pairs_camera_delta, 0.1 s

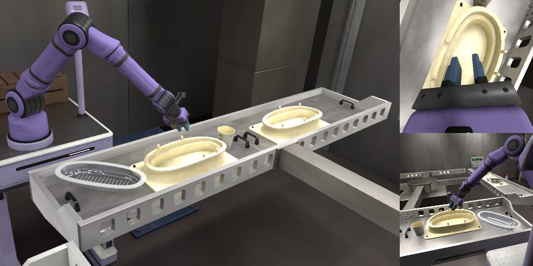R -72 -29 1733, 37 51 78, 92 -8 -38, 25. Camera 1850, 7 -89 -45

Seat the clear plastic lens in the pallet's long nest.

position x=-36 y=+13 z=-31 rotation rx=-1.5 ry=-6.9 rz=-6.8
